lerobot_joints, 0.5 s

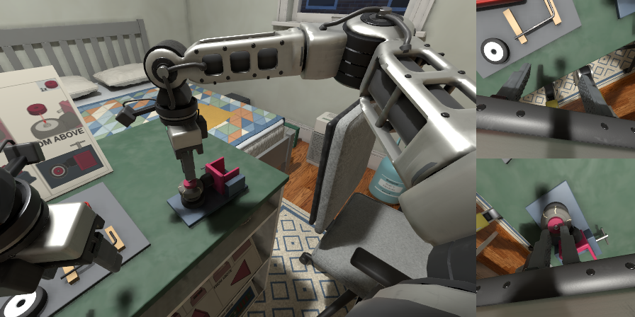R joints 108 37 -104 98 -76 85 158, 454 -148 930, 0 0 -100, 99 -16 0, 15. L joints 124 27 -111 126 -79 65 67, 341 49 937, 19 -10 -98, -45 -89 0, 72. Torso joints 330. Base. Camera 113 -48 1217, 67 -44 -60, -55 -84 0
{"right_j1.pos": 108.5, "right_j2.pos": 36.7, "right_j3.pos": -104.2, "right_j4.pos": 98.2, "right_j5.pos": -75.9, "right_j6.pos": 84.9, "right_j7.pos": 158.0, "right_grip.pos": 14, "left_j1.pos": 124.4, "left_j2.pos": 27.3, "left_j3.pos": -111.1, "left_j4.pos": 126.3, "left_j5.pos": -78.7, "left_j6.pos": 64.8, "left_j7.pos": 66.8, "left_grip.pos": 65, "t1.pos": 329.9, "forward.pos": 0.0, "left.pos": 0.0, "turn_left.pos": 0.0}

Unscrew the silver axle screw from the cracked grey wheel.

{"right_j1.pos": 108.0, "right_j2.pos": 36.5, "right_j3.pos": -104.4, "right_j4.pos": 97.9, "right_j5.pos": -76.3, "right_j6.pos": 84.5, "right_j7.pos": 157.9, "right_grip.pos": 14, "left_j1.pos": 124.2, "left_j2.pos": 27.3, "left_j3.pos": -111.1, "left_j4.pos": 126.1, "left_j5.pos": -78.4, "left_j6.pos": 64.9, "left_j7.pos": 66.7, "left_grip.pos": 65, "t1.pos": 329.9, "forward.pos": -0.2, "left.pos": 0.0, "turn_left.pos": 0.0}
